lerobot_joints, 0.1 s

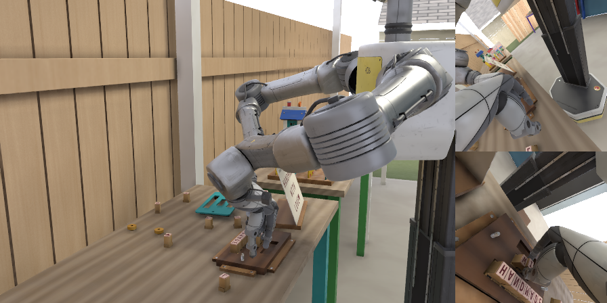R joints 65 47 -95 123 94 -38 -91, 401 -28 50, 21 38 -90, -92 40 -4, 7, tips 16 33 134, 17 65 135, 7 48 68, -11 46 60. L joints 53 70 -73 130 102 -55 -62, 407 197 112, 0 0 -100, 51 86 0, 25, tips 14 -22 134, 16 -80 136, 7 -47 80, -11 -44 71. Torso joints 840. Base. Camera 448 1145 543, 3 -98 -21, -100 -3 -1
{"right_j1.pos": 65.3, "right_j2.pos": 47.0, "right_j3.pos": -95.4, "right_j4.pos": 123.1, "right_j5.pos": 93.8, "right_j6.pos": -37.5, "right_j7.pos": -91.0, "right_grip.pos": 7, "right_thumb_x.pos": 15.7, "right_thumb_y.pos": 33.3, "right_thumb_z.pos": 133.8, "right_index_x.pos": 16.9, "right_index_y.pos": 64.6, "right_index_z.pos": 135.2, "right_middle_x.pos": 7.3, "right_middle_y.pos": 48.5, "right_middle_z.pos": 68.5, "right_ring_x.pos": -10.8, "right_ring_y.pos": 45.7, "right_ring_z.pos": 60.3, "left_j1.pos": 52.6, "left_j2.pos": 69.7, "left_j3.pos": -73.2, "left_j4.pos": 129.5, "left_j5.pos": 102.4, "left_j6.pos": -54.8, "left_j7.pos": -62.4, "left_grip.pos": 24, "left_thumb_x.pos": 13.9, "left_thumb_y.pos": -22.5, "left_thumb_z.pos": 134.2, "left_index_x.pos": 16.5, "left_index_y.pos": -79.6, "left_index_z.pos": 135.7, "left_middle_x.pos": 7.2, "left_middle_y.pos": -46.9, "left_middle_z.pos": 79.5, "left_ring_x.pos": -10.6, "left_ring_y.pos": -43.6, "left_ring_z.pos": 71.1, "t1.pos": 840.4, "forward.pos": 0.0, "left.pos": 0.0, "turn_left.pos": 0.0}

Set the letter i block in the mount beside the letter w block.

{"right_j1.pos": 64.8, "right_j2.pos": 46.9, "right_j3.pos": -93.9, "right_j4.pos": 121.0, "right_j5.pos": 99.9, "right_j6.pos": -38.9, "right_j7.pos": -95.7, "right_grip.pos": 0, "right_thumb_x.pos": 16.6, "right_thumb_y.pos": 44.6, "right_thumb_z.pos": 131.0, "right_index_x.pos": 18.9, "right_index_y.pos": 54.9, "right_index_z.pos": 132.1, "right_middle_x.pos": 7.3, "right_middle_y.pos": 48.5, "right_middle_z.pos": 68.4, "right_ring_x.pos": -10.7, "right_ring_y.pos": 45.0, "right_ring_z.pos": 61.0, "left_j1.pos": 52.6, "left_j2.pos": 69.7, "left_j3.pos": -73.1, "left_j4.pos": 129.6, "left_j5.pos": 102.4, "left_j6.pos": -54.8, "left_j7.pos": -62.3, "left_grip.pos": 24, "left_thumb_x.pos": 13.6, "left_thumb_y.pos": -22.6, "left_thumb_z.pos": 134.2, "left_index_x.pos": 16.5, "left_index_y.pos": -79.6, "left_index_z.pos": 135.7, "left_middle_x.pos": 7.1, "left_middle_y.pos": -47.3, "left_middle_z.pos": 78.9, "left_ring_x.pos": -10.6, "left_ring_y.pos": -43.8, "left_ring_z.pos": 70.8, "t1.pos": 840.3, "forward.pos": -0.1, "left.pos": 0.0, "turn_left.pos": 0.0}
